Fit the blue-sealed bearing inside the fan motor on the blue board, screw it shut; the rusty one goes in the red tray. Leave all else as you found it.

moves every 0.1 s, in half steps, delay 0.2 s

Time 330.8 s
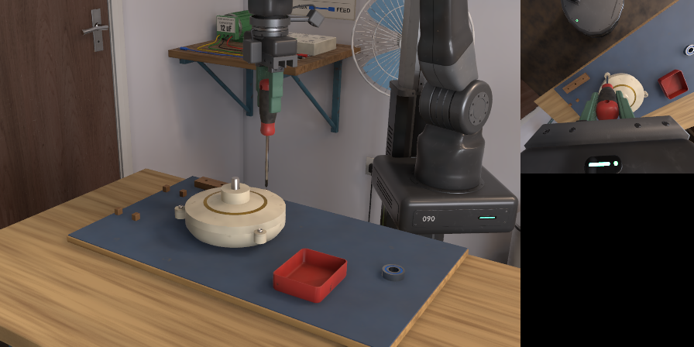C521 R503580535500600500539500408031e579491578

R503498497501614502500
R501498497501612502500
R499498498499612503500
R499498498498612501500
R499498498498612501500
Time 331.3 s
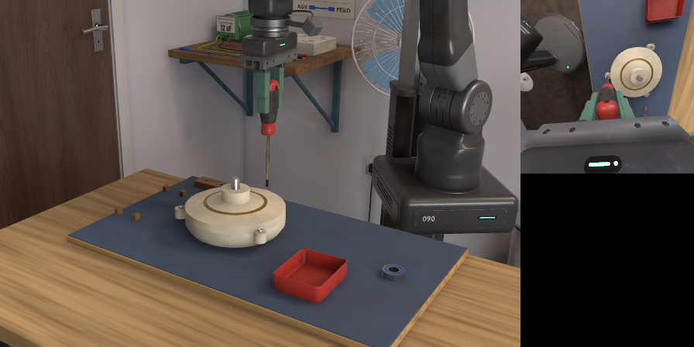C521 R504580534500600500446501416031e579492578

R497498499500614500500
R498500501501614502500
R498502501501612502500
R499504503501604502500
R501508502500566500500
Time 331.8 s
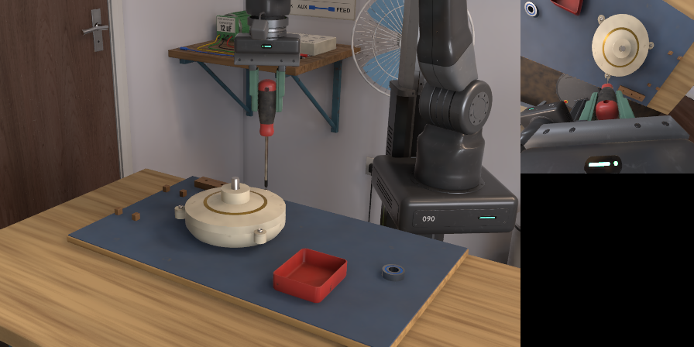C521 R503580533500600500400500507031e579492577

R503510501
R503506501
hold
R502504499
hold
R502504499500492500500
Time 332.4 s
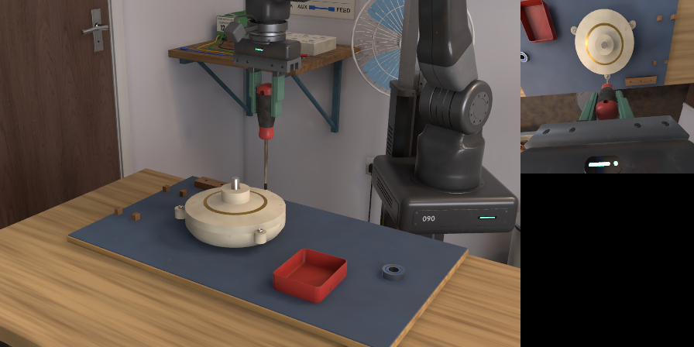C521 R502582533500600500416500554031e578492577

R504504501500452500500
R506504500499410498500
R506504500499390498500
R506504500499386498500
R507504502499384498500
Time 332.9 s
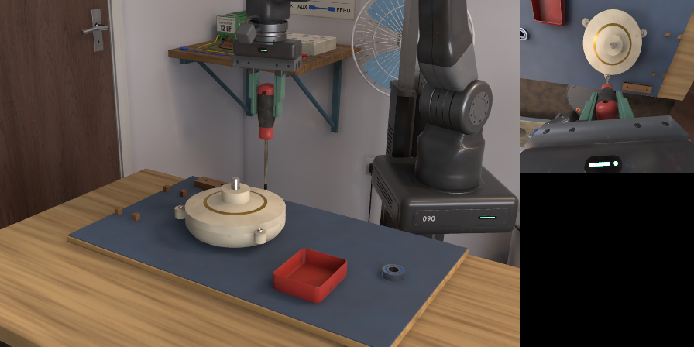C521 R502582533500600500403500523031e578492577

R507504502499384498500
R507504502499386498500
R505504502499386498500
R506504504501384497500
R506504504501384497500
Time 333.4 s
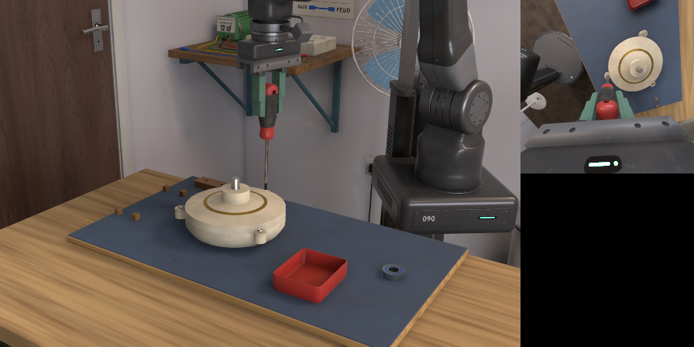C521 R503582534500600500426500433031e579492577

R504504505501386497500
R502504506501386497500
R501504504501384497500
R501504504501384497500
R501504504502386499500
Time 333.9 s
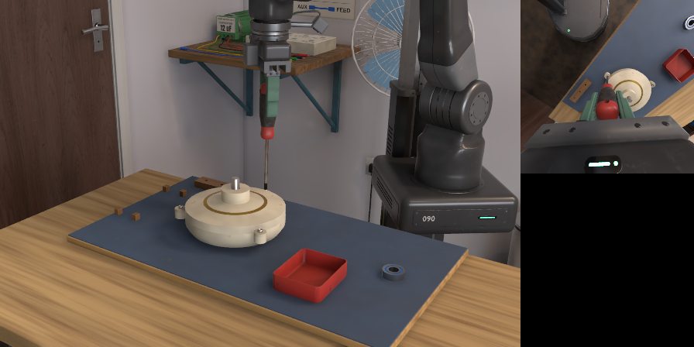C521 R503582535500600500533500406031e579492578

R501504504502386499500
R499504503502386499500
R499504503501384497500
R498504501502384499500
R500504500502386499500
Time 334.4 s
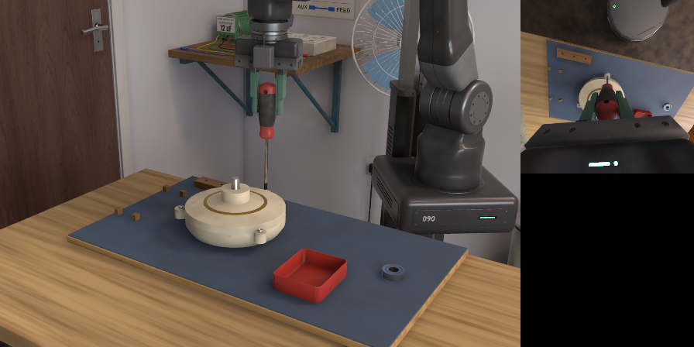C521 R503582535500600500599500484031e579492578

R499504498502386499500
R500502500500392500500
R502494499500432500500
R503486501500482500500
R503486501500542500500
